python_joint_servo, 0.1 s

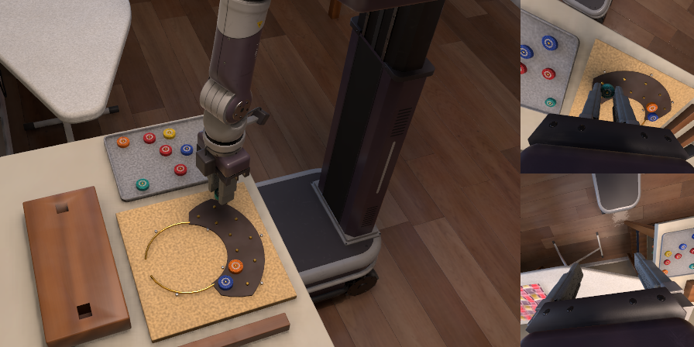R joints -9 26 23 128 0 3 9, 318 -145 234, 0 0 -100, 0 100 0, 94. L joints 23 51 42 76 3 10 -12, 397 329 72, 1 -1 -100, -25 97 -1, 24. Torso joints 930. Base. Camera 639 991 924, -29 -60 -75, -93 36 7
right.servo_j([-0.165, 0.446, 0.397, 2.241, 0.007, 0.057, 0.158])
right.gripper.move(0.094)
left.servo_j([0.400, 0.898, 0.740, 1.328, 0.054, 0.166, -0.203])
left.gripper.move(0.024)
torso.move(0.930)
base.move(0.000, 0.000, 0.000)

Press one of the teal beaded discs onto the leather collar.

right.servo_j([-0.164, 0.447, 0.397, 2.240, 0.004, 0.058, 0.160])
left.servo_j([0.475, 0.929, 0.741, 1.311, 0.013, 0.152, -0.237])
left.gripper.move(0.000)
